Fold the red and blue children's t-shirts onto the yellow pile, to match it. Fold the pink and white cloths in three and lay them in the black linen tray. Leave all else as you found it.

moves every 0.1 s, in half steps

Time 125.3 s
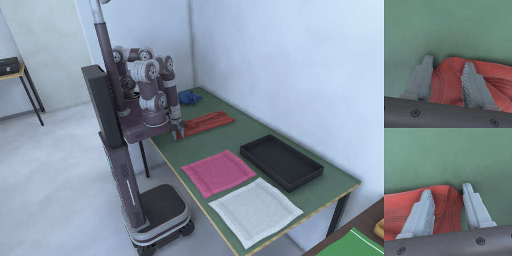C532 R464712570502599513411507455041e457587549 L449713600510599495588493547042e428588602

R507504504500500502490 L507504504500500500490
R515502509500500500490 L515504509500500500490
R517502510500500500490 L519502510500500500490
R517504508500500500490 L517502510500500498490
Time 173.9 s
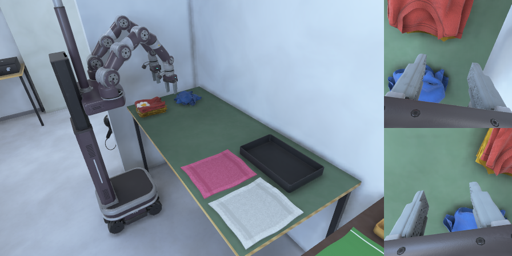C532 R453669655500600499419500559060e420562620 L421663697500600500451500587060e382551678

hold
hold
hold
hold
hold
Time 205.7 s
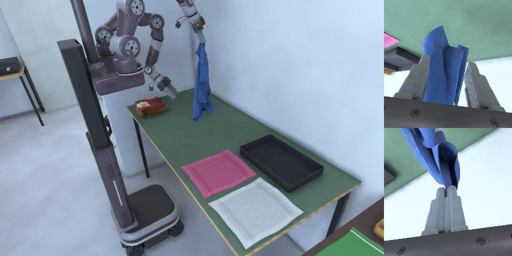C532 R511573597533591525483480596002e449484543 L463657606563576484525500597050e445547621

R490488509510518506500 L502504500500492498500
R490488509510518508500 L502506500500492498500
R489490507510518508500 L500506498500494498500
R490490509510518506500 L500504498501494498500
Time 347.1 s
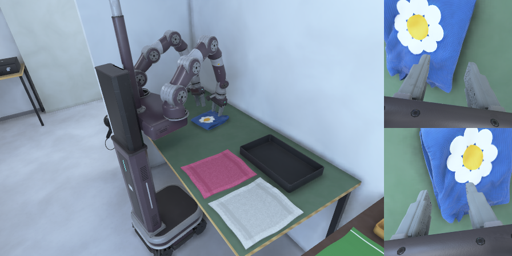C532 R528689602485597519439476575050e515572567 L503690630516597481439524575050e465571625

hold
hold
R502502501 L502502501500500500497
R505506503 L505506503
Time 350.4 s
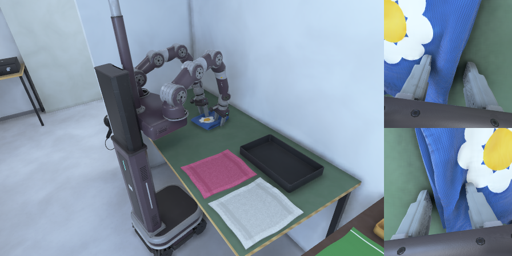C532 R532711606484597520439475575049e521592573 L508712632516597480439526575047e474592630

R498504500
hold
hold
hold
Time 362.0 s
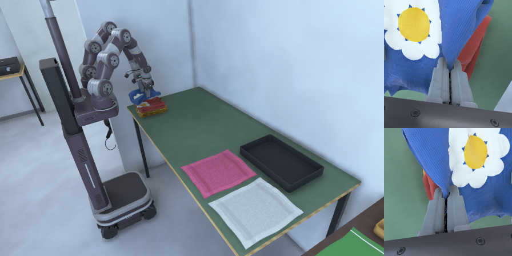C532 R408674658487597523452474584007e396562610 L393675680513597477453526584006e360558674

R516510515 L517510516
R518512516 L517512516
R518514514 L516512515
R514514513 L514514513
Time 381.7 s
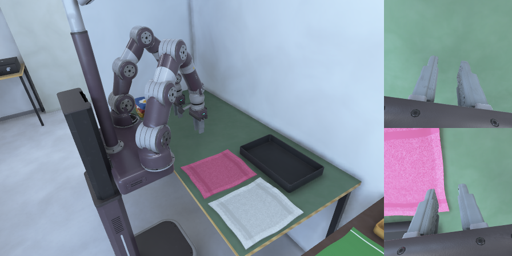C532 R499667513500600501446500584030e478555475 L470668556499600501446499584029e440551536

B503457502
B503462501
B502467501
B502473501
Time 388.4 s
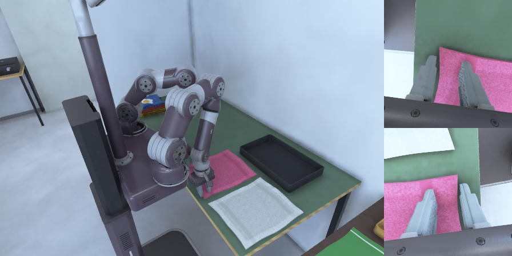C532 R500710449504600505412506452034e511587462 L474711493507600500588494547033e487586493

Re491498488 Le493500504
L500498500
hold
R498498500
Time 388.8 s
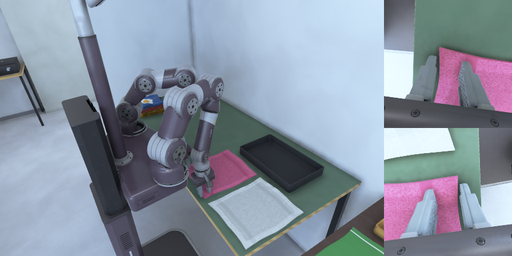C532 R500711448504600505412506452034e510587461 L474711493507600500588494547033e487586493

hold
R498500500 L498500499
R498502499 L498502499
R498504499 L498504500
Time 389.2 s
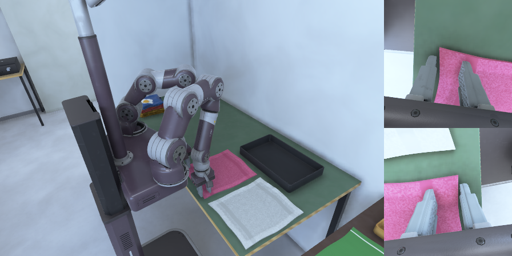C532 R500711449504600505412506452034e510587461 L474711493507600500588494547033e487586493

hold
R498502500 L498502499
R498502500 L498502499
R500502498 L500502500
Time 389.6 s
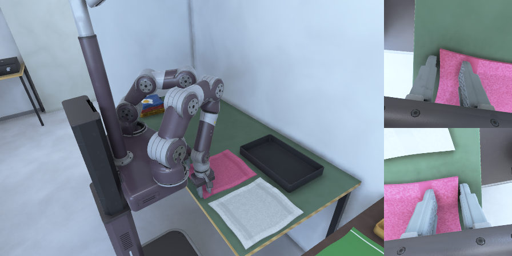C532 R500712449504600505412506452034e510588461 L474712493507600500588494547033e487587493

R500502498 L500502500
R498504500 L498504499
L498504499
hold
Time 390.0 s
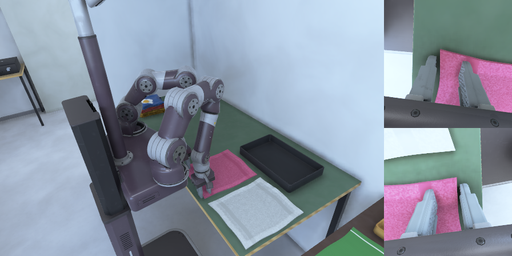C532 R500712449504600505412506452034e510589462 L474713493507600501588493547033e487588493

hold
hold
R504502501500502500490 L505502503498500500466
R510502506500502500490 L510502506
R512502507500500500490 L512502507
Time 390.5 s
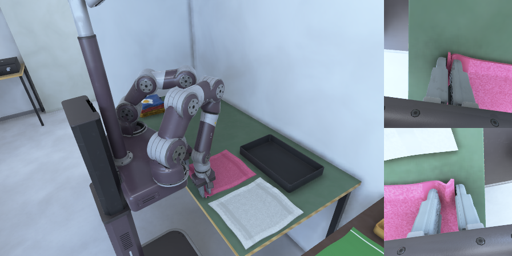C532 R501712449504600505412506453024e511589461 L476713494507600500588494547004e487587494

R514504507500500500490 L510504506
R509504504500500500491 L508504506
R504504501500500500493
R500504500
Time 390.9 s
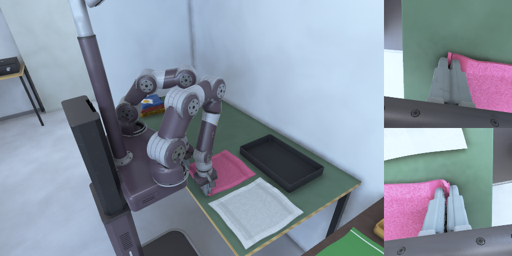C532 R503712450504600506412507453007e512588460 L477713495507600500588494547004e487587496

hold
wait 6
Le483502496
Le464498495
Le457496494
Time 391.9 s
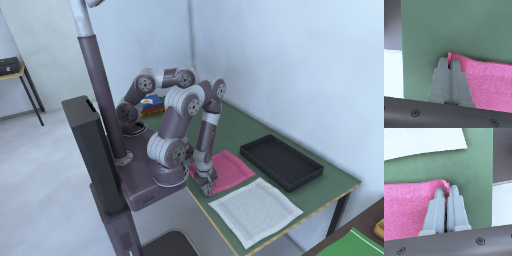C532 R503712450504600506412507453007e512588460 L477713495507600500588494547004e486587496

Le455496495
Le455496495
Le455498495
Le453496495
Le453496495
L500502502502500500500
R500500500 L500498502
R500494500 L500494500
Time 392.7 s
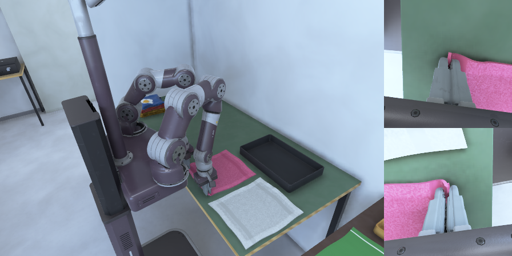C532 R503712450504600506412506453006e512588460 L477712495507600500588494547004e486586495

R502484500498500500500 L502482501
R504474501 L505472503
R507468502498500500500 L505468505500500502500
R512466505498500500500 L510466506
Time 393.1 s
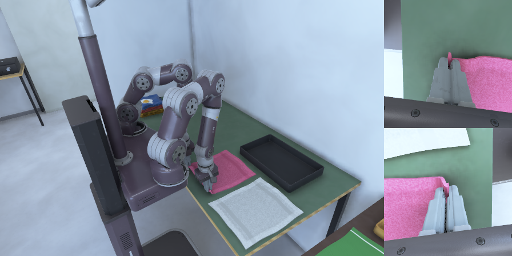C532 R504706451504600505412506453006e511582458 L479706496506600500588494547004e483581496

R517468508 L517468508502500501500
R521470509498500500500 L521470509
R523474511 L526474512500500502500
R526478514498500500500 L526478514
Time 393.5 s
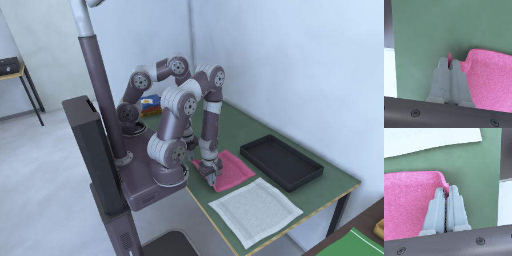C532 R509700453503600503412505453006e510574454 L484700498505600501588495547004e480574497

R531482515 L529482515500500502500
R533486515499500502500 L531484515
R533490515 L533490515
R533494515498500500500 L533494516500500502500
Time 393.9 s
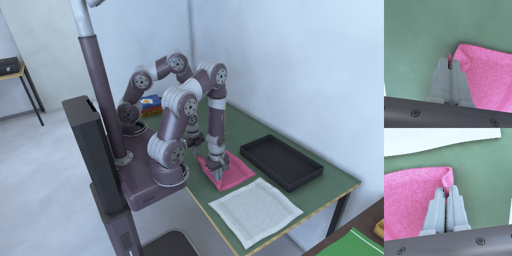C532 R517698457502600502412503453006e511571451 L492698501504600501588496547004e479571499

R533500516 L533498516
R533504516 L531504517
R531506515498500500500 L531508517
R531508515e525512510 L531510515502498501500
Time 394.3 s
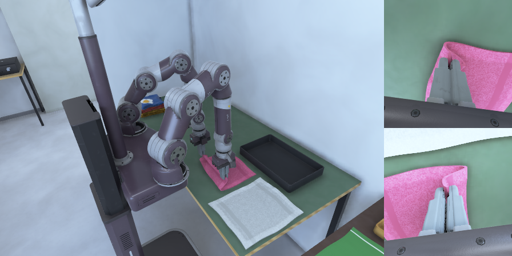C532 R524699461501600501412502452006e514572451 L499699505503600500588497547004e482573502

R531514515 L529516515
R528522512498500500500 L526522514500500502500
R523526509 L521526511
R517528508 L517526508
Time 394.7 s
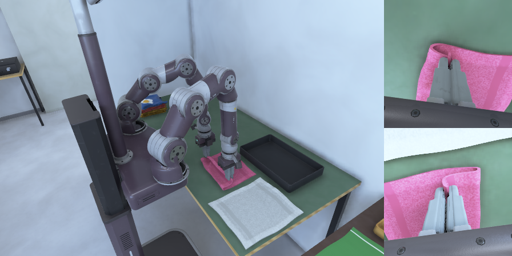C532 R530704463501600500412501452006e519577454 L505704508501600501588499547004e487578504

R510528506500500500500 L512526505500500500500
R507524502 L509526504
R504518501500500500500 L505520503
R500512500 L500512502
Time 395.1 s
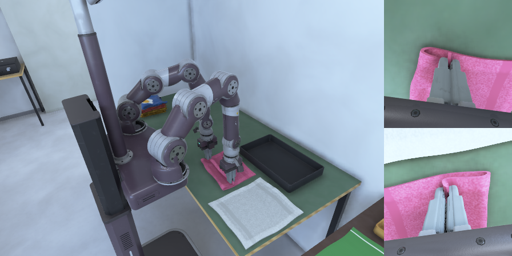C532 R532709464500600500412500452006e522583455 L507709509501600500588499547004e489584505

R500504500 L498504500
hold
hold
L498500499500500502500
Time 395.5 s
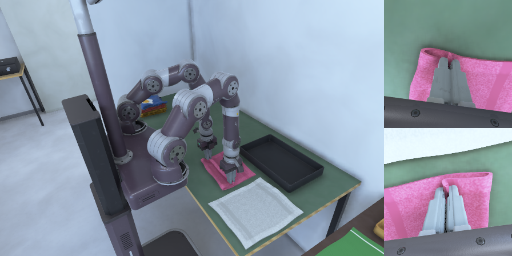C532 R532710464500600500412500452006e522584456 L506710509501600501588499547004e490584505

hold
hold
hold
L498498500
L498494499
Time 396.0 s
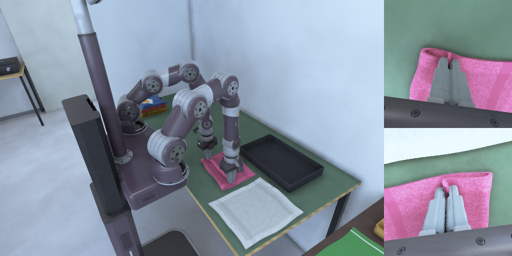C532 R532710464500600500412500452006e522584456 L506709509500600501588500547004e490584505

L495490497
L493488498
L491488496
L488490495
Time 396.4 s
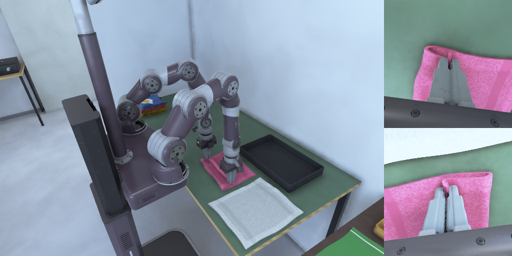C532 R532710464500600500412500452006e522584456 L505707508500600501588499547004e489582505

L486494493
L486498493
L483500492
L483500492
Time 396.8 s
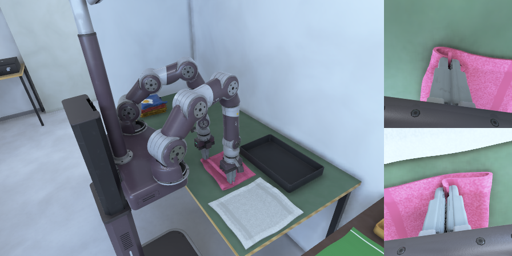C532 R532710464500600500412500452006e522584456 L502707506500600501588500547004e488581504

L483500492
L483500492
L488500495
L493500498
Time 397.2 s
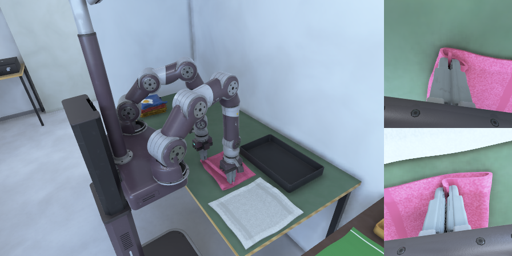C532 R532710464500600500412500452006e522584456 L500707505500600501588499547004e487581503

L494500500
hold
hold
R498496499 L498496499
R495492497 L496494499
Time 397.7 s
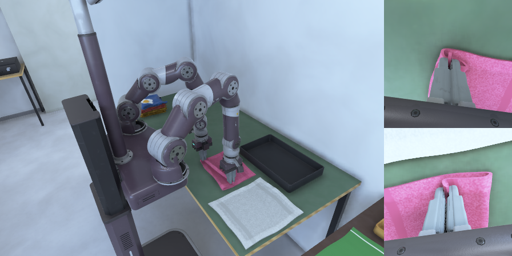C532 R532709464500600500412500452006e522583456 L499707505500600501588499548004e487581502

R491486496 L493490498
R488480495 L491486496
R486476493 L488484495
R483474492 L488484493
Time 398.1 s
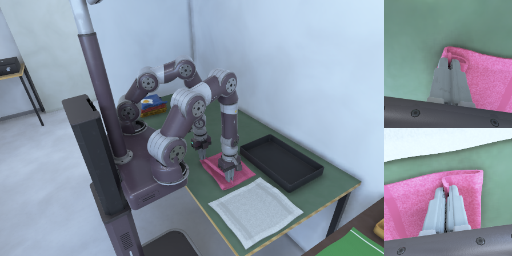C532 R530706463500600500412500452006e520580455 L498705504500600501588499547004e486578502

R481476490 L485484491
R481478490 L485484491
R481482490 L486486493
R481484490 L485490491
